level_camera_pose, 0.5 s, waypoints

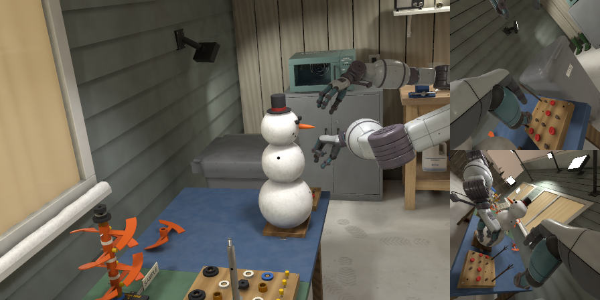R 423 558 2143, -53 83 -17, -55 -49 -67, 78, tips 21 9 153, 30 107 154, 6 107 154. L 341 740 1929, -42 89 16, 50 38 -78, 10, tips 21 -36 153, 23 -80 155, 8 -54 93. Base. Camera 914, -3 32 95, 99 10 0
R606639786447583483445451433078t500500500i500500500m500500500 L585685732458589516550538422010t500500500i500500500m500500500 B500500500

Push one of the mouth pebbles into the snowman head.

R606640786447583483445451433078m500499500 L580713745479597492537501407010t500501500i500501500m500500499
